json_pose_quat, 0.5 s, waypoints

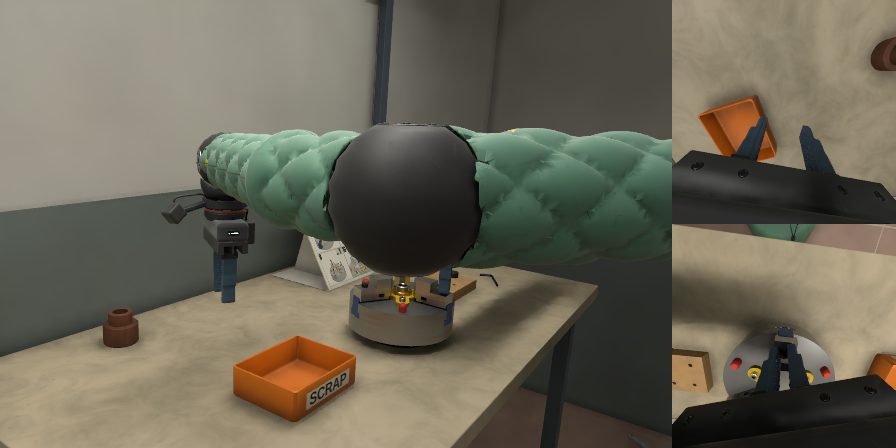R 627 92 124, 0 0 -100, -34 94 0, 12. L 850 450 151, 0 0 -100, 87 -50 0, 46. Base. Camera 208 1048 451, 57 -80 -21, -81 -59 5
{"right": {"position": [0.627, 0.092, 0.124], "rotation": [0.001, -0.172, 0.985, -0.001], "gripper": 0.012}, "left": {"position": [0.850, 0.450, 0.151], "rotation": [0.000, -0.866, -0.500, -0.003], "gripper": 0.046}, "base": [0.000, 0.000, 0.000]}

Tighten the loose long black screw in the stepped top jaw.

{"right": {"position": [0.628, 0.096, 0.124], "rotation": [0.001, 0.383, 0.924, -0.001], "gripper": 0.000}}
